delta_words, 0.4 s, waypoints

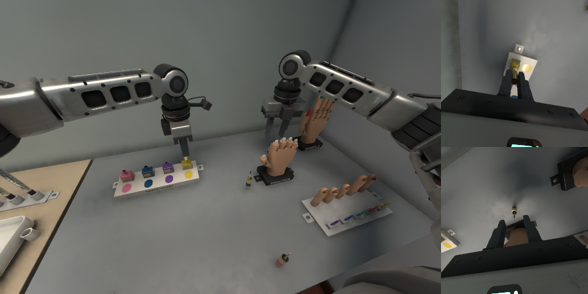R 186 293 415, 0 100 0, 100 0 7, 37. L -112 310 344, 0 100 0, 33 0 -94, 13. Base. Head -16 41. Camera 403, 0 65 76, 100 0 0

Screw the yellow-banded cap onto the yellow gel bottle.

R right 0 L down 5 cw 5 close 13 B500500500 E500500
